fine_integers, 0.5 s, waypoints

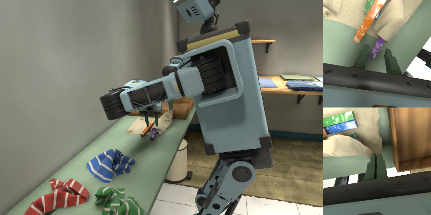R 300 -300 102, 0 1 -100, 0 -100 -1, 2. L 340 -64 79, 3 -20 -98, -97 -24 2, 36. Base. Camera -40 988 548, 28 -90 -32, -96 -28 -3
29969,-29958,10232,-31358,-54,-4,160,33976,-6417,7945,23550,-18464,2153,3626,0,0,0

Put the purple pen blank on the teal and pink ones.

29874,-29895,10230,-31242,-43,-72,288,33355,-6080,4945,20966,-20976,2565,3626,-52,-27,-2
